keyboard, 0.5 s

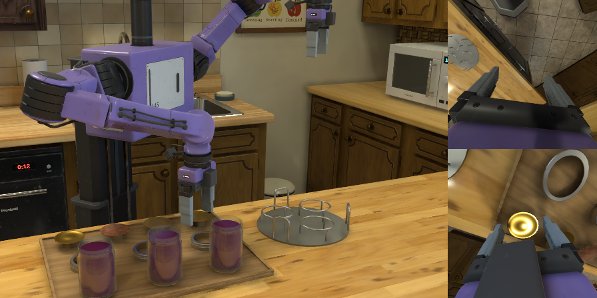R -58 514 1197, 0 100 0, -48 0 -88, 84. L 276 169 1605, 0 100 0, 45 0 89, 94. Camera 1471, 0 28 96, 100 -1 0

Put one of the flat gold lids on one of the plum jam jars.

R> r2 s1 x23
